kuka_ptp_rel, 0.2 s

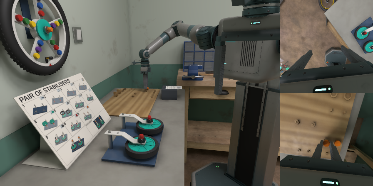R joints 63 116 -95 112 90 -59 40, 214 -695 50, 0 0 -100, -70 -72 0, 28. L joints 107 52 -89 107 104 -100 71, 563 298 304, 0 0 -100, 26 -97 0, 128. Torso joints 679. Base. Camera 978 519 442, -48 -83 -29, -86 51 -4

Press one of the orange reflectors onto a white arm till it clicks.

R: PTP_REL {A1 -0.13, A2 1.21, A3 6.93, A4 3.03, A5 1.90, A6 -6.05, A7 2.30}
R: GRIP(0.4)
L: PTP_REL {A1 -0.01, A2 -0.06, A3 -0.01, A4 -0.10, A5 0.00, A6 -0.01, A7 -0.04}
